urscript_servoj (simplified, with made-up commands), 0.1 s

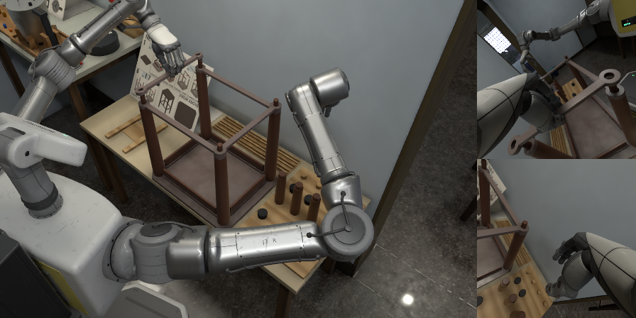R joints 64 81 -40 106 82 -76 30, 665 -400 420, 0 0 -100, 98 20 0, 52, tips 13 16 134, 25 85 135, 7 85 135, -11 85 132. L joints 84 41 -42 61 123 -97 -59, 700 112 413, -8 -20 -98, 30 93 -21, 13, tips 16 -34 134, 24 -62 136, 6 -62 135, -11 -61 132. Torso joints 517. Base. Camera -223 -573 1218, 61 29 -74, 43 -90 0
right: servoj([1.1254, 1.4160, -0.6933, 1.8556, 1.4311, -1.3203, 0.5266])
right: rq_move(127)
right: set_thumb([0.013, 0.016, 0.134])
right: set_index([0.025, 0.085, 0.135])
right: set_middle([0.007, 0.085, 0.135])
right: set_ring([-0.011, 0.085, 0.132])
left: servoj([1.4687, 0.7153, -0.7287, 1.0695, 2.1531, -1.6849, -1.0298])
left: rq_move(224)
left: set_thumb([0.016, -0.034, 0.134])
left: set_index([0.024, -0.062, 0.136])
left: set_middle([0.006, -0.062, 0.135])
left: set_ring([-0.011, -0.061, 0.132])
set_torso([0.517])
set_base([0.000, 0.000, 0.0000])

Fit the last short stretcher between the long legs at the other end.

right: rq_move(126)
right: set_index([0.025, 0.084, 0.135])
right: set_middle([0.006, 0.086, 0.135])
right: set_ring([-0.011, 0.085, 0.131])
left: servoj([1.4604, 0.7156, -0.7294, 1.0769, 2.1501, -1.6805, -1.0307])
left: rq_move(255)
left: set_thumb([0.018, -0.059, 0.125])
left: set_index([0.023, -0.046, 0.129])
left: set_middle([0.006, -0.058, 0.134])
left: set_ring([-0.011, -0.056, 0.129])
set_base([0.000, 0.000, -0.0003])
